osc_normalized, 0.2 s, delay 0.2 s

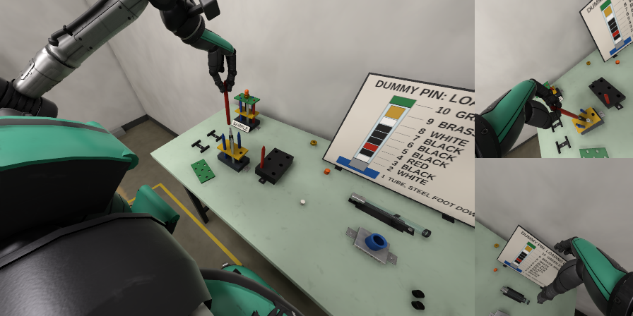R 564 -88 1314, 0 0 -100, 100 0 0, 96, tips 15 -12 123, 21 106 124, 4 106 125, -13 107 122, -28 104 102. L 416 359 1156, 1 -1 -100, -100 8 -1, 2, tips 16 -37 124, 25 -53 125, 7 -54 125, -10 -43 56, -22 -42 51. Base. Head 39 43. Camera 101 52 1337, 51 45 -73, 62 -78 -5

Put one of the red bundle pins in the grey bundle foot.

[0.000, 0.000, 0.000, 0.000, 0.000, 0.000, -1.00, 0.000, 0.000, 0.000, 0.000, 0.000, 0.000, 0.000, 0.000, 0.000, 0.000, 0.000, 0.000, 0.000, 0.000, 0.000, -0.001, 0.056, -0.211, 0.003, -0.011, 0.063, 0.99, 0.000, 0.000, 0.000, 0.000, 0.000, 0.000, 0.000, 0.000, 0.000, 0.000, 0.000, 0.000, 0.000, 0.000, 0.000, 0.000, 0.000, 0.000, 0.000, 0.000]
